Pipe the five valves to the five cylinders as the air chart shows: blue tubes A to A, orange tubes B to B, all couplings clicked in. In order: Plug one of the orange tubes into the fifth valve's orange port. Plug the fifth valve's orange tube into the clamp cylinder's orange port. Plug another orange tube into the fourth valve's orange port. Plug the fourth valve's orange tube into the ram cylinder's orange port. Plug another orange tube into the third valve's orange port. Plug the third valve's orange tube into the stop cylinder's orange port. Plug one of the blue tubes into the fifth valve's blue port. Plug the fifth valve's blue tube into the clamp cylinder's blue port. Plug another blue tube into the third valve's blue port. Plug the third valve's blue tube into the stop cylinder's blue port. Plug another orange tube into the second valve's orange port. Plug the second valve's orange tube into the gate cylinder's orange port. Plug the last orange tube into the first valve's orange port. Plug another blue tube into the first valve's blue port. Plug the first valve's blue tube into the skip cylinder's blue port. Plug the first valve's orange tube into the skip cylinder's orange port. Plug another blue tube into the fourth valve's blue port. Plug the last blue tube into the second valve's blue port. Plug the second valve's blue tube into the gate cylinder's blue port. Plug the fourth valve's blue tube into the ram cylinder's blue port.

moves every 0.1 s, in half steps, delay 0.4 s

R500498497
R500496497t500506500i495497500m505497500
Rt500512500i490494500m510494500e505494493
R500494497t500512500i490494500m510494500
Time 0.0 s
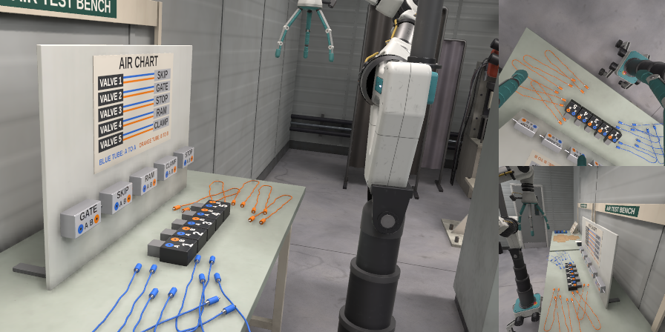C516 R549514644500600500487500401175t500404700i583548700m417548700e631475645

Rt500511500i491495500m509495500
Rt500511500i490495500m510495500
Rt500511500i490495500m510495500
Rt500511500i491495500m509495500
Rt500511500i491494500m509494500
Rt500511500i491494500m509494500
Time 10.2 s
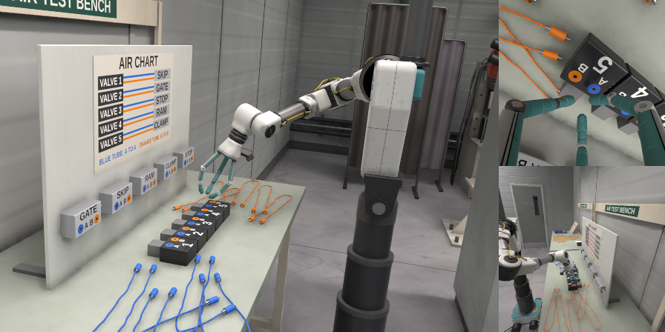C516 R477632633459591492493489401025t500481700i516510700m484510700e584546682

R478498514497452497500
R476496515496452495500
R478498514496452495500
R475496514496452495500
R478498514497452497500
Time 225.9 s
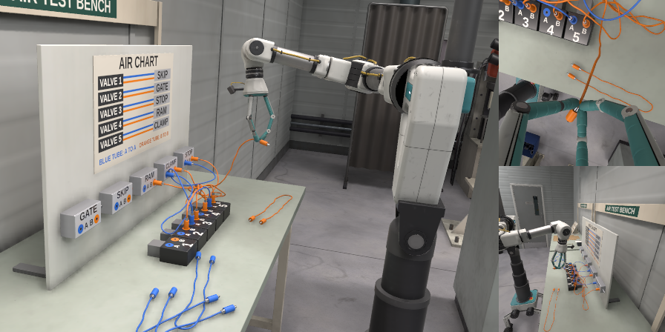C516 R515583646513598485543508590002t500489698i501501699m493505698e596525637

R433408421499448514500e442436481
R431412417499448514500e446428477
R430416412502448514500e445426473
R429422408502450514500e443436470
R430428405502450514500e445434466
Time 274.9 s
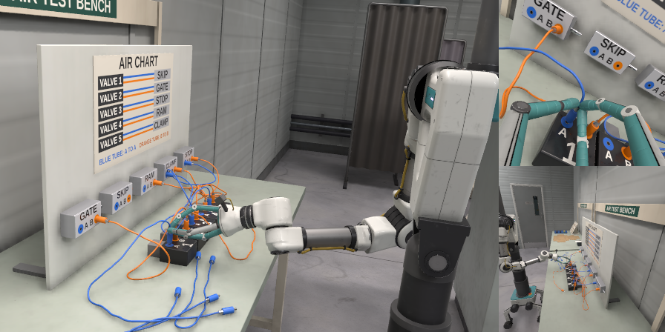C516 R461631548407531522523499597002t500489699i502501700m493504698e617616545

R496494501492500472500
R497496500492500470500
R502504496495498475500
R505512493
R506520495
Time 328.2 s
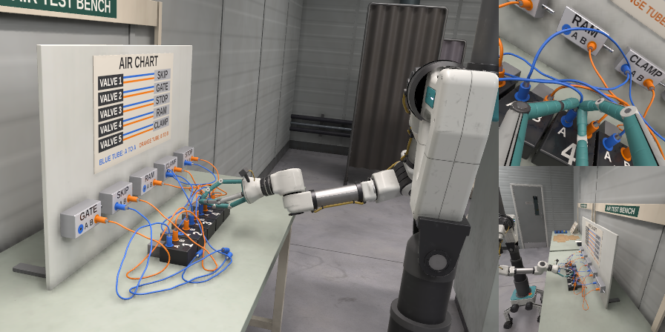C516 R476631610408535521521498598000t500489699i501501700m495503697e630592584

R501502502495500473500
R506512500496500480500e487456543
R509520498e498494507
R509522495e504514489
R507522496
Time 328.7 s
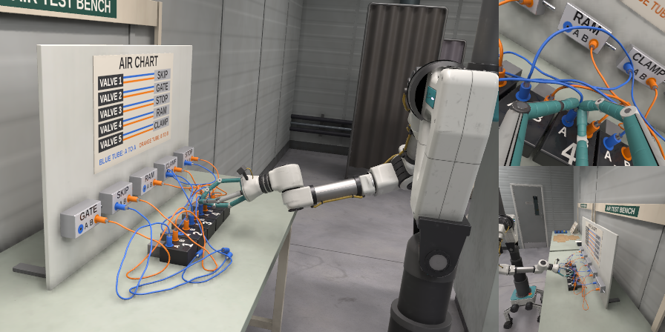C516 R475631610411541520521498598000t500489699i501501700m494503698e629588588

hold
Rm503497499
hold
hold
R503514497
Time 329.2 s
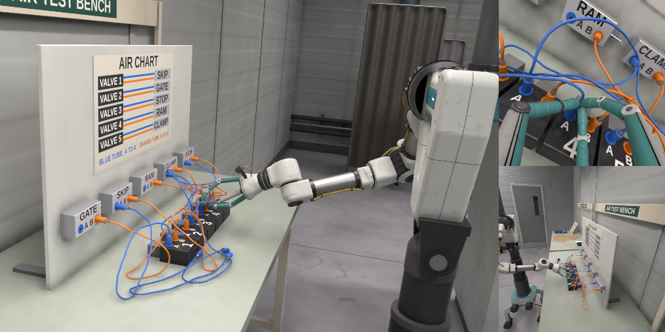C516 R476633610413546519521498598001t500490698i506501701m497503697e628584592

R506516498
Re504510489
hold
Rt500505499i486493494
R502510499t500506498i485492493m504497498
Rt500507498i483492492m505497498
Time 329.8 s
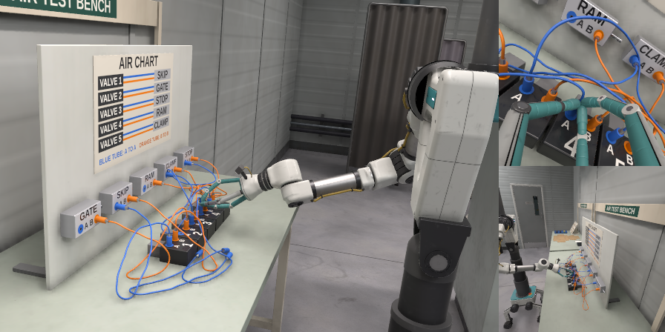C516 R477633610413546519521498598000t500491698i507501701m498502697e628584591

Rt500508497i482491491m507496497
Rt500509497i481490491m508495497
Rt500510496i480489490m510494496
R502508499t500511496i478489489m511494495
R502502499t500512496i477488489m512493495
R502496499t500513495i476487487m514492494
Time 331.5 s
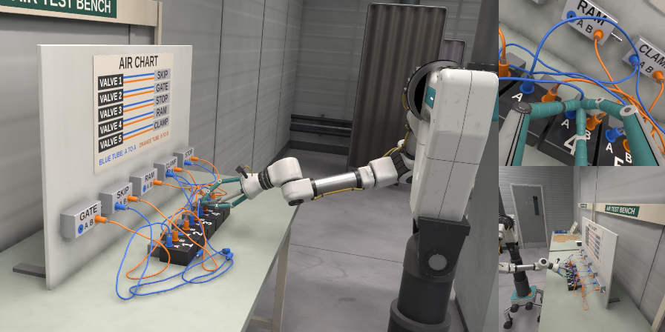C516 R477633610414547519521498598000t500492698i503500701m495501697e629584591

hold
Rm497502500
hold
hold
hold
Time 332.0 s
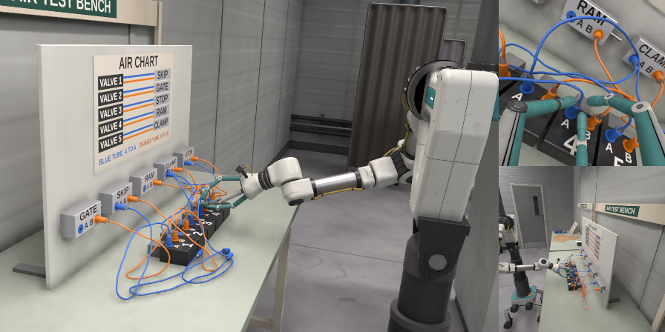C516 R477633610414547519521498598022t500482699i515508700m485509700e629584591

R503496497
R510488494
R520476486
R527468479
R529462473502500499500
R528464465505496493500e524470516
R524462461508490485500e513446536
R521464456512482477500e495410562
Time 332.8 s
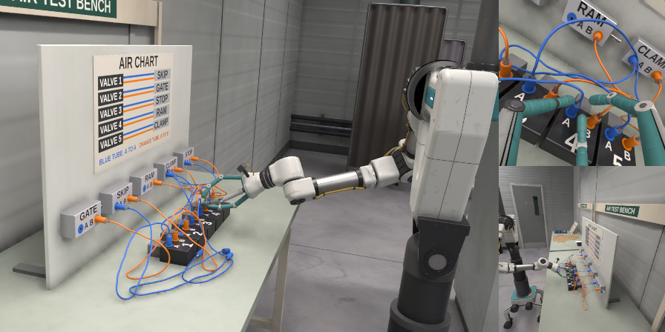C516 R479631609414547519521498598026t500481699i517510700m483510700e630583592

R518464456517476470500
R516466454520472465500
R516470454520470462500
R517472452522470461500
R517474452522470461500
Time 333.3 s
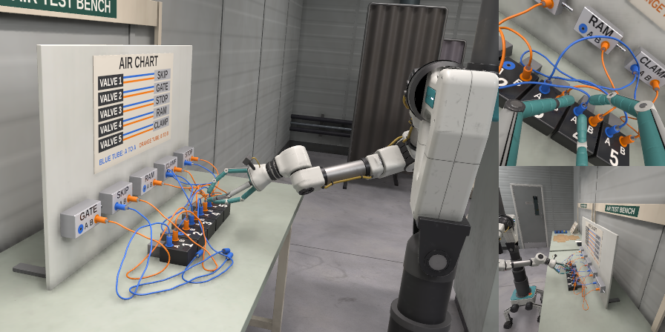C516 R484625602417553517515492599026t500481699i517510700m483510700e634576596

R515474450522470461500
R511476448520470459500
R511476446519470460500
R509478443519470460500
R508480441522470461500
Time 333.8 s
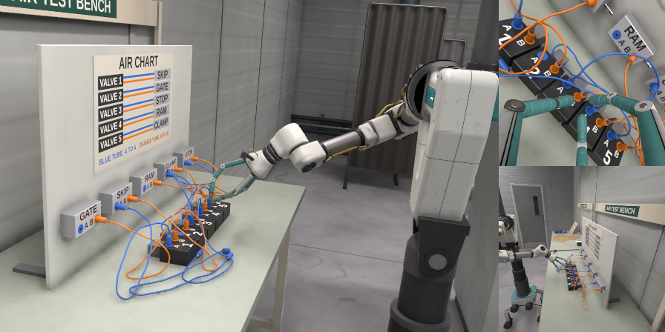C516 R487621593429570511492477597026t500481699i517510700m483510700e625555609

R506482439522470461500
R505484441522470461500
R505486441522470461500
R505488441520470462500e402528478
R505492441522472461500e400520478
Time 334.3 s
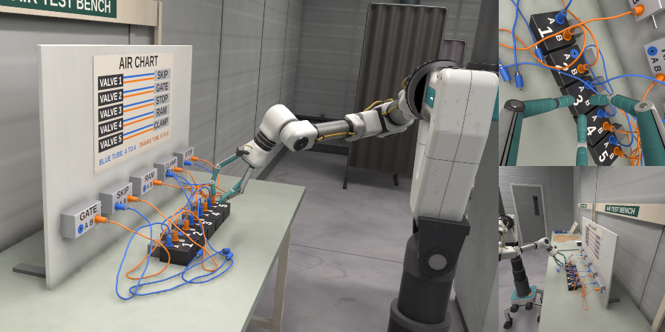C516 R490618583448585509466469589026t500481699i517510700m483510700e614555610

R503494439522472461500
R502498441522472461500
R502502441520470462500
R502510441520470462500e402504462
R502516443520470462500e405484468
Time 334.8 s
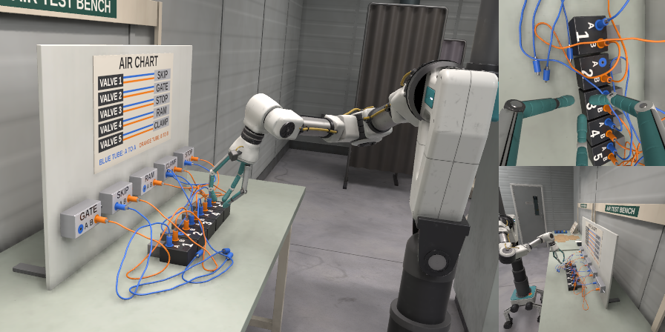C516 R492617572469594514441470575026t500481699i517510700m483510700e596562606

R500524448521472463500e406468473
R501534457520474468500e420466477
R501540470516480473500e435470479
R501530483510486481500e460480487
Re479486494
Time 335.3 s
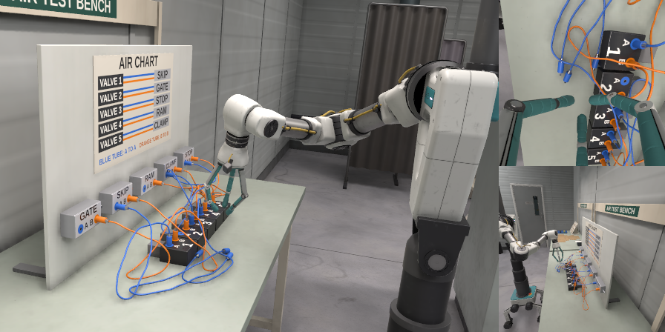C516 R494619562490597523421478557026t500481699i517510700m483510700e575565599

R502504496
hold
hold
hold
hold
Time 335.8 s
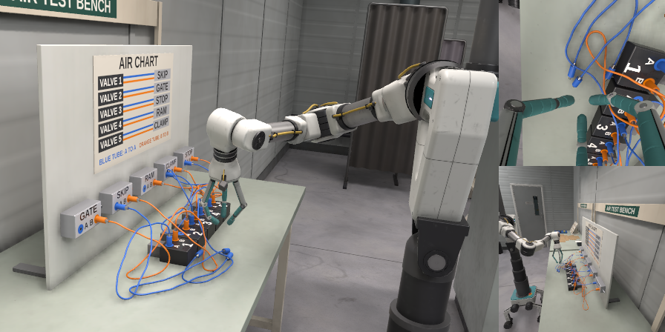C516 R494625558502595531412487546026t500481699i517510700m483510700e563560595

R503518497498500501500t500503500i498499500m503498500e509496508
R504538499495500504500t500504499i495497498m505497498e513490512
R506556500494500505500t500516495i480488492m521488492e520494514
R504562502491500505500t500502500i498499500m502499500
R506564500491500505500t500511496i487493495m513492495
R504564499491498505500t500494503i507505504m492505504
R504562499491498505500
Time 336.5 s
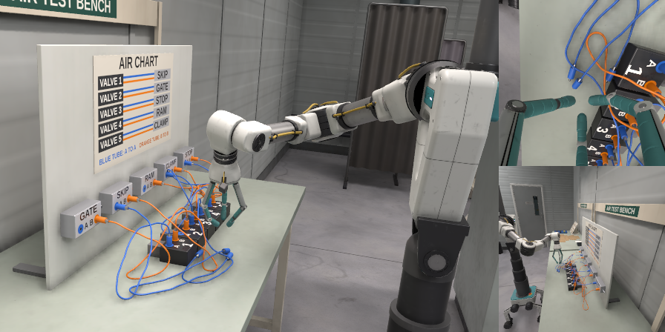C516 R495628557501595530412487546021t500483699i515509699m486508699e563559595

R504560499491498505500
R503552500494500505500
R503544500
R502528499
hold
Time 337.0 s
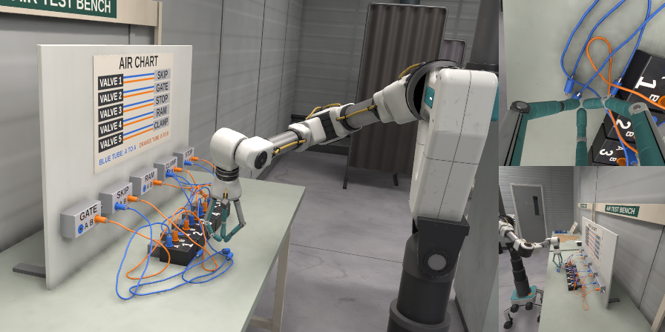C516 R495640557498597525412487546011t500488699i510506699m490505699e567561596

hold
hold
hold
hold
hold
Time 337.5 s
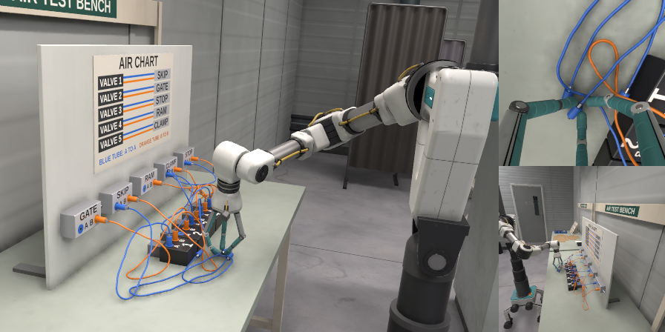C516 R495649558496598522413486547016t500486700i512507700m487507700e570564596

hold
hold
hold
R502502496
R502506496t500499500
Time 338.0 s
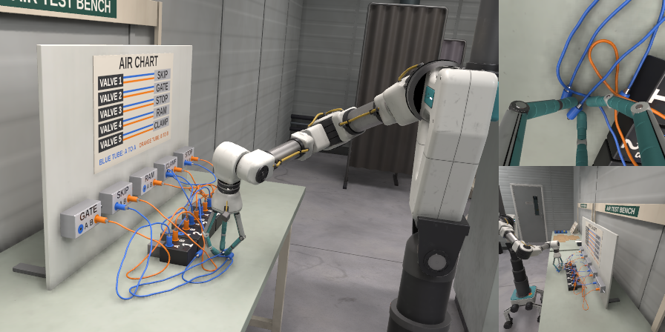C516 R495649558496598522413486547016t500486700i512507700m487507700e570564596

R502508496
R502508496
hold
Rt500497501
Rt500499500
R500498497
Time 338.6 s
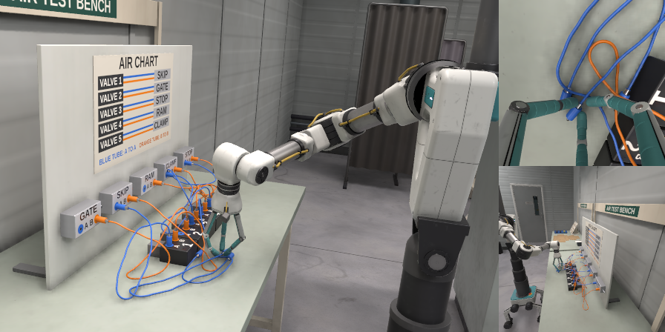C516 R495650557496598522413486547015t500487699i512507700m487507700e570565596

Rt500501500
hold
hold
hold
Rt500504500i498498500m504498500
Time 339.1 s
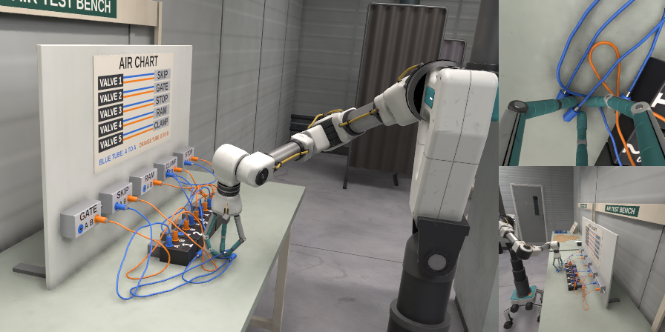C516 R495650557496598522413486547017t500485699i512507699m487507700e570565596

Rt500505500i496498500m505497500
Rt500501500i496498500
Ri496498500m500499499
Ri496497500
hold
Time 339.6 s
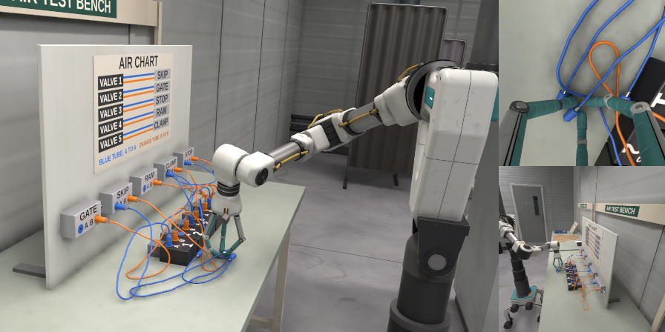C516 R495650557496598522413486547014t500487700i511506699m488507700e570565596

Ri496497500
Ri496497500
Ri496497500
Ri496497500
Rt500505498i496497498m505497498
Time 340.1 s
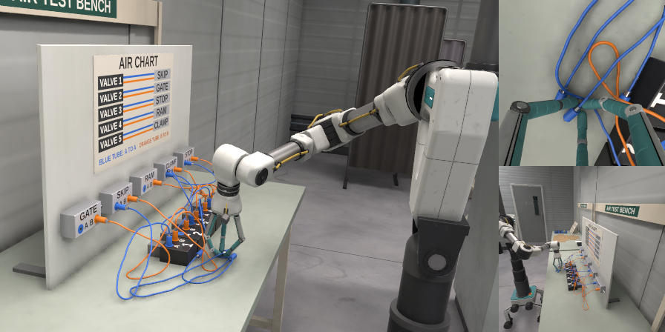C516 R495650557496598522413486547010t500486700i505503699m488507700e570565596

Rt500510497i491495495m511493496
Rt500510497i491495495m511493496
R502498499
R502500499t500502501i500500501m502499501
hold
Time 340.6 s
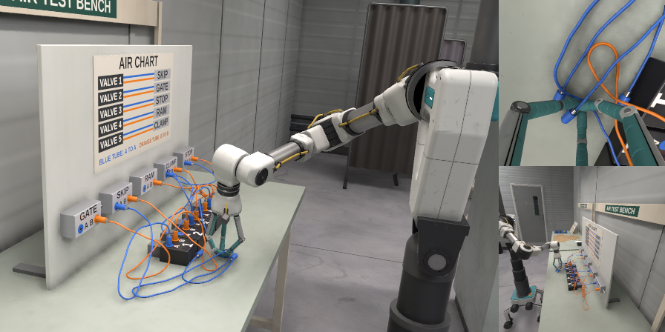C516 R495650557496598522413486547003t500489699i499499699m490506699e570565596

Rt500503501m503498501
Rt500506500m505497500
Rm506496499
Rt500507499m507495499
Rt500508499m508495498
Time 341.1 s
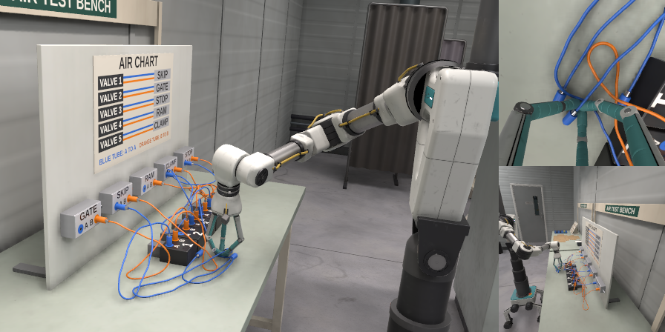C516 R495651557496598522413486547001t500491700i500501700m491506700e570565596

Rt500508499m508494498
R500498497t500504498m506496497
R502496499t500512495i488491494m515490493
R502490499t500519492i479486489m524485488
R502478499t500521492i477485488m526484487
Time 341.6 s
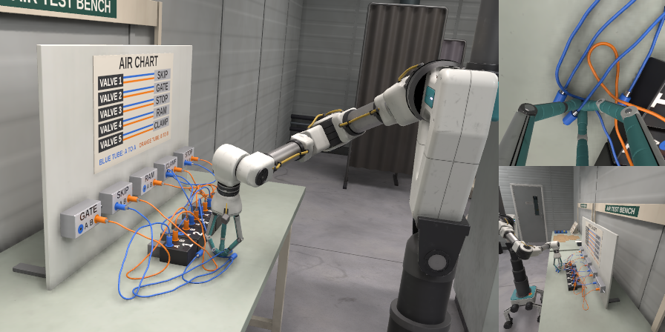C516 R495650557496598522413486547000t500494701i501503700m493506702e570565596

R500464497t500514494i484489492m518489491
R500448497t500512496i486490494m516490493
R500432497e497468515
R500418497
R502418499t500512495
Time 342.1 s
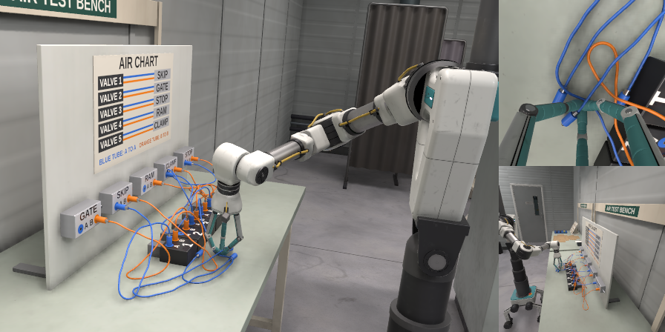C516 R495649557496598522413486547000t500495700i501503700m494504701e570565596

R502438496
hold
hold
hold
hold
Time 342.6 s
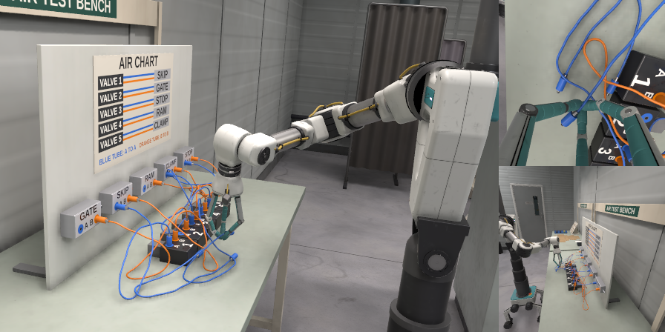C516 R495636557496598522413486547000t500495700i502502701m494504701e569560598

R503498500
R511506509502500499500
R521518522503500497500
R532530531506500495500
R537538537507502496500
R537544537507502496500
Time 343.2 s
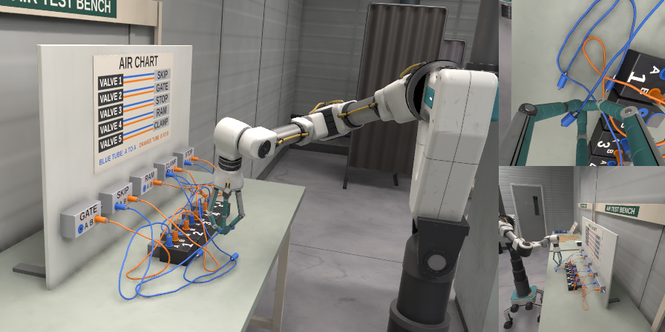C516 R495633557496598522413486547000t500495700i502502701m494504701e569558599

R534550537507502496500
R532552531507502496500
R525550526507500496500
R520546517507500496500
R512536511507500496500
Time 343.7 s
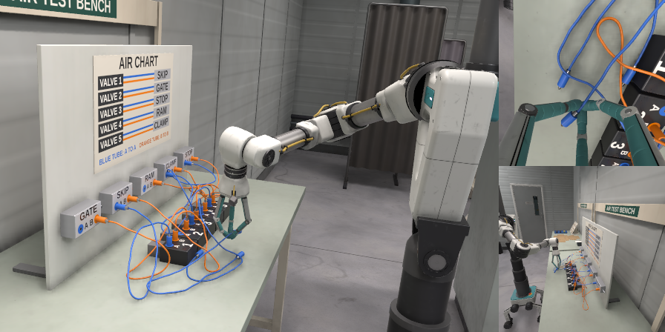C516 R501640564499597525413487547000t500495700i502502701m494504701e573559600

R505522503
R503510500
R503502497
hold
hold
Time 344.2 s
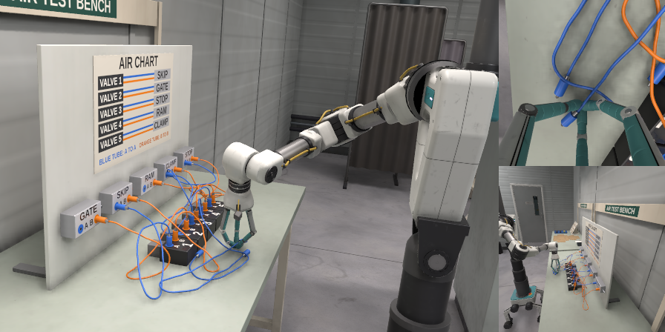C516 R505649569502595530413487547000t500495700i502502701m494504701e576562600

hold
Ri486491493m516491493
Rt500507497i493494496m510494495
Rt500497498i504501498m500500497
Rt500490499i512505499m493504498
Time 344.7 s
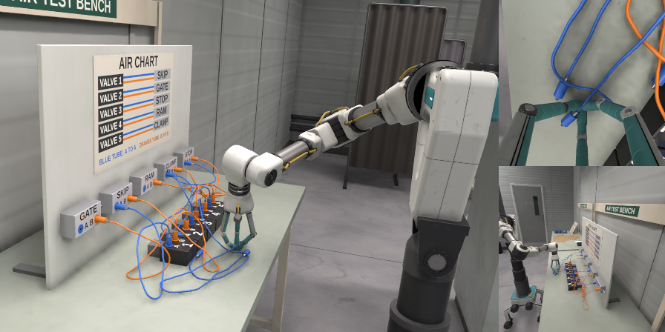C516 R505650569502595531413487547000t500495700i502502701m494504701e576563600

Rt500489500i512506500m492504499
Rt500493501
hold
hold
hold
hold
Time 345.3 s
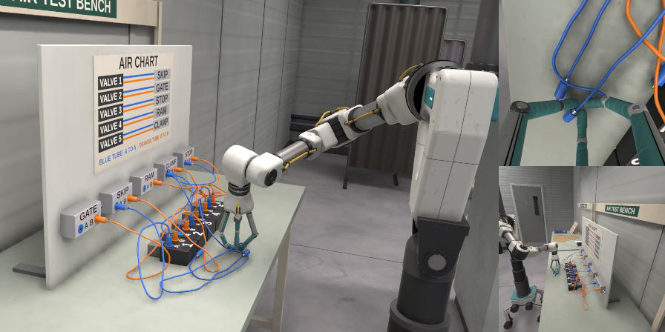C516 R505650569502595531413487547014t500486699i511506699m489507699e576563600

hold
Ri501501500
Ri502501500
hold
Ri501500500
hold
